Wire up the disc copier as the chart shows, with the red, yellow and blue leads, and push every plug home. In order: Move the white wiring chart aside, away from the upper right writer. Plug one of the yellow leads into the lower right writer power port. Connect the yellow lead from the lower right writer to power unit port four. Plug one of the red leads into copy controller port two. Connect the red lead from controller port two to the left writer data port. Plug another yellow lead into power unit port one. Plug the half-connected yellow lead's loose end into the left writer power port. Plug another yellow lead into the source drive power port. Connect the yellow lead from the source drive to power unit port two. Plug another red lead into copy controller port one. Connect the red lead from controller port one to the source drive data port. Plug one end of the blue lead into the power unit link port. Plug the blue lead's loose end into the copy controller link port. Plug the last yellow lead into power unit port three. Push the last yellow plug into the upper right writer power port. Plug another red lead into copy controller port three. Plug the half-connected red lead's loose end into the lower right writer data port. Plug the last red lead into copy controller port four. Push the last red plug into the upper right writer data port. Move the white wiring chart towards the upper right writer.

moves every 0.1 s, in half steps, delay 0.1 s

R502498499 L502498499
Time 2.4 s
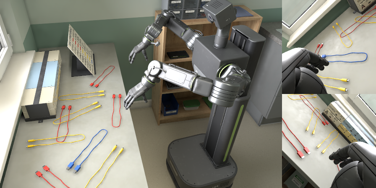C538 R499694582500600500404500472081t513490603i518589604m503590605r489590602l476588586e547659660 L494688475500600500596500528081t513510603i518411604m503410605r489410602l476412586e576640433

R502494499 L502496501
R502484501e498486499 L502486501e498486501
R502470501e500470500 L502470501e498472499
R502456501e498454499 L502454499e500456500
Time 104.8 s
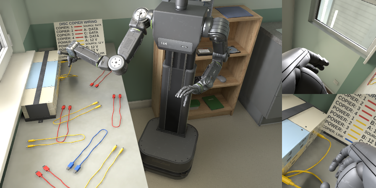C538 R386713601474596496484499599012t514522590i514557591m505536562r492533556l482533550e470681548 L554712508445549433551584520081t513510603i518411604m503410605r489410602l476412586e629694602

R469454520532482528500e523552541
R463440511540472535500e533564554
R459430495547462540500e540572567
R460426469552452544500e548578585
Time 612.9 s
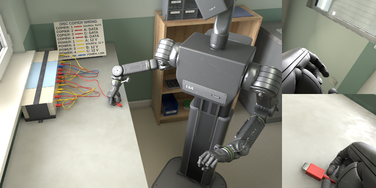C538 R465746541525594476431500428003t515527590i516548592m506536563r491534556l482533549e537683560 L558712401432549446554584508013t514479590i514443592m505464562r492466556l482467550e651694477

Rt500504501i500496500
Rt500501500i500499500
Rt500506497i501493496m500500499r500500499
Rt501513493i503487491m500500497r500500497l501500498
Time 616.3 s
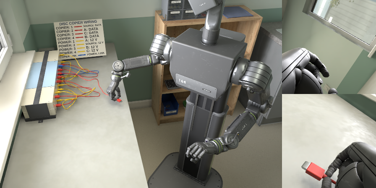C538 R465738541525594476431500427000t515530590i516543592m506538553r492535547l482535543e540681573 L548712413429549450554584506013t514479590i514443592m505464562r492466556l482467550e645694484

R509500447500496500500 B492487490
R511498446500494500500 B493486490
R510498446 B493486490
R509500444500494500500 B492486490
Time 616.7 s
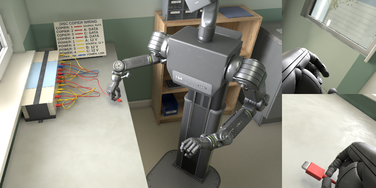C538 R465738541525594476431500428000t515530590i516543592m506538553r492535547l482535543e540683579 L543712420428549452554584504013t514479590i514443592m505464562r492466556l482467550e642694488

R509500441 B492486490
R511498442498494501500 B492486489
R511498442498494501500 B492485489
R510498441500494500500 B492485489
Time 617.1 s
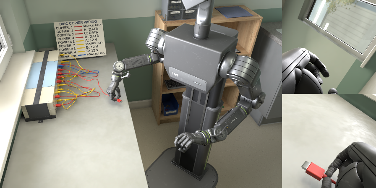C538 R465738541525594476431500428000t515530590i516543592m506538553r492535547l482535543e539685585 L538712428426549454554584502013t514479590i514443592m505464562r492466556l482467550e639694492

R509500440499494498500 B492485489
R511500440 B492485489
R510498440500494500500 B492485489
R511498442 B491485489
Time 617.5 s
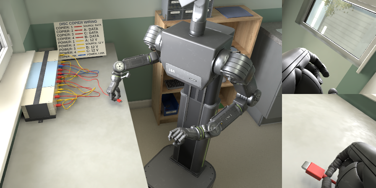C538 R465738541525594476431500427000t515530590i516543592m506538553r492535547l482535543e538687591 L532712436425549457555584500013t514479590i514443592m505464562r492466556l482467550e635694497

R511498441500494500500 B491485489
R510498441 B492486489
R509500444500494500500 B493486489
R509500444500494500500 B493486490
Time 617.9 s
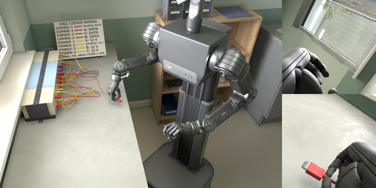C538 R465738541525594476431500428000t515530590i516543592m506538553r492535547l482535543e537690596 L527712445423549459554584498013t514479590i514443592m505464562r492466556l482467550e632694502

R510500446 B492486490
R509498448498496501500 B492487490
R510498450498496501500 B493487491
R509498450500494500500 B494488491
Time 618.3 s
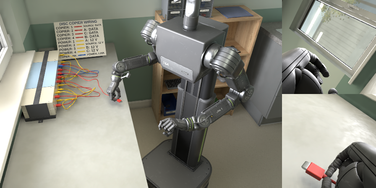C538 R465738541525594476431500428000t515530590i516543592m506538553r492535547l482535543e535694601 L523712452422549462554584497013t514479590i514443592m505464562r492466556l482467550e630694506

R508500451 B494488491
R506500455500496500500 B494489492
R506498459 B494490492
R508498461500496500500 B495490493
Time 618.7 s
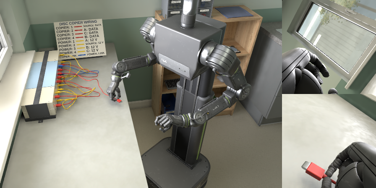C538 R465738540525594476431500427000t515530590i516543592m506538553r492535547l482535543e534697604 L519712459421549464554584495013t514479590i514443592m505464562r492466556l482467550e627694510

R509498462499496499500 B495491493
R506500465 B495492494
R505500470500498500500 B496492494
R505498473500498500500 B497493495
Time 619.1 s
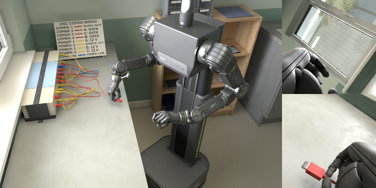C538 R465738540525594476431500427000t515530590i516543592m506538553r492535547l482535543e533699606 L516712465420549465554584494013t514479590i514443592m505464562r492466556l482467550e626694514

R505500476500496500500 B497494496
R503500477 B497495496
R503500480 B497496497
R503500486 B498497498
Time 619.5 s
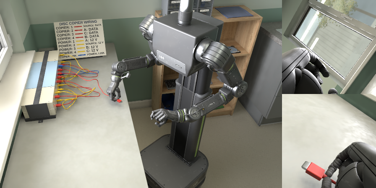C538 R465738540525594476432500427000t515530590i516543592m506538553r492535547l482535543e532701607 L514712468420549466554584493013t514479590i514443592m505464562r492466556l482467550e625694516

R503498489 B499497498
hold
R500500494
R500500497
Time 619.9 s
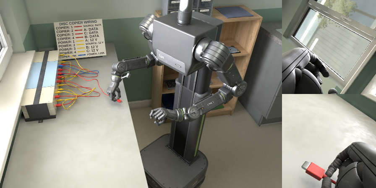C538 R465738540525594476431500427000t515530590i516543592m506538553r492535547l482535543e531701607 L514712470419549467554584493013t514479590i514443592m505464562r492466556l482467550e624694517

hold
hold
hold
R490490513500508500500e497492517
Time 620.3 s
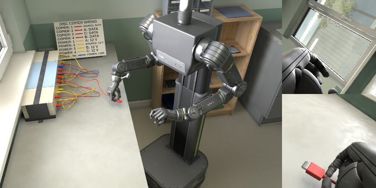C538 R465738539525594476431500427000t515530590i516543592m506538553r492535547l482535543e531701607 L514712470419549467554584493013t514479590i514443592m505464562r492466556l482467550e624694517

R479480530500520500500e491484534
R461474552500532500500e487472552
R449474568500540500500e495474544
R441476577500544500500t501509496i502491494r500501500e504482524
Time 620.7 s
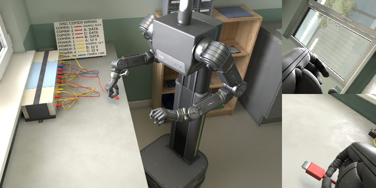C538 R460735545522594473422500437000t515530590i516543592m506538553r492535547l482535543e530699612 L514712470419549467554584493013t514479590i514443592m505464562r492466556l482467550e624695516

R439478580501546501500t501511494i502489492e510494504
R437480582503546500500t501513493i503488491e510500496
R437482582503546500500t502514492i503486490e504506490
R437486582501546501500t502516491i503485489e494498503
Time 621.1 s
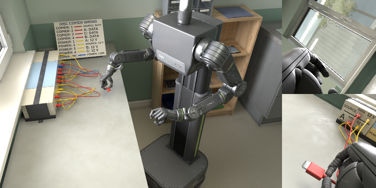C538 R449730560514594468408501462000t515530590i516543592m506538553r492536547l482535543e531697615 L514712470419549467554584493013t514479590i514443592m505464562r492466556l482467550e624694516

R439488583501546501500t502517489i504484487e487494515
R439486583501546501500t502518489e483498511
R437486582503546500500e479508496
R436488580503548500500e475514486
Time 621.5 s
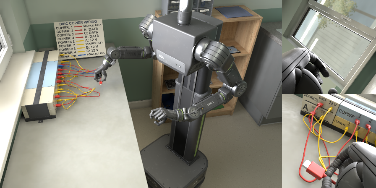C538 R437728575504594466401501490000t515531590i516543592m506538553r492536547l482535543e529696617 L514712470419549467554584493013t514479590i514443592m505464562r492466556l482467550e624695516

R436490580503548500500e470516481
R436490580503548500500
R436488580501546501500
R436490580501546501500
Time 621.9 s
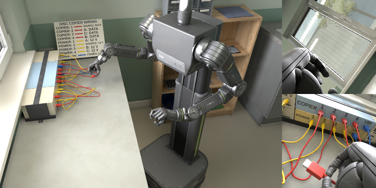C538 R425726590494594467402501519000t515531590i516543592m506538553r492536547l482535543e523699614 L514712470419549467554584493013t514479590i514443592m505464562r492466556l482467550e624694517

R436490580503546500500
R437492579503548500500
R436492577503548500500
R436494577503548500500
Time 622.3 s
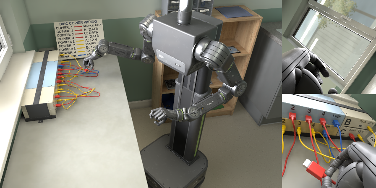C538 R413724605485594470412501547000t515531590i516543592m506538553r492536547l482535543e514701612 L514712470419549467554584493013t514479590i514443592m505464562r492466556l482467550e624694517

R433494577503546500500
R434494579503546500500
R433494577503548500500
R433496574503548500500
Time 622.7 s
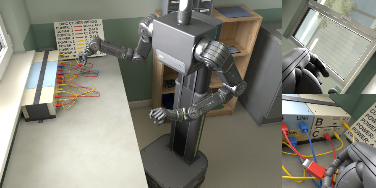C538 R400723620478594476429501570000t515531590i516543592m506538553r492536547l482535543e501701609 L514712470419549467554584493013t514479590i514443592m505464562r492466556l482467550e624694517

R432498573503548500500e417480492
R432500573503546500500e414472492
R430502572503546500500e410464491
R429506567503546500500e403452487
